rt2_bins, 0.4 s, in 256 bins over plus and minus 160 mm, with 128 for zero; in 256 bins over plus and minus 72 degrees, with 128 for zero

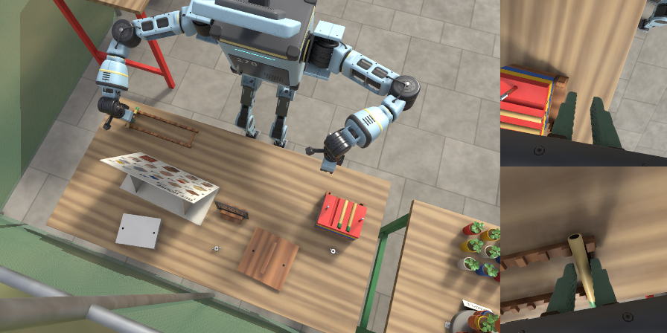R 421 -548 29, -19 0 -98, -2 -100 0, 20. L 422 394 224, 1 -1 -100, -100 0 -1, 20. Base. Camera 947 308 1540, -30 -14 -94, -34 94 -3

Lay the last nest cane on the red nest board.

0 128 128 128 128 128 128 255 128 128 128 128 128 128 209 128 128 128
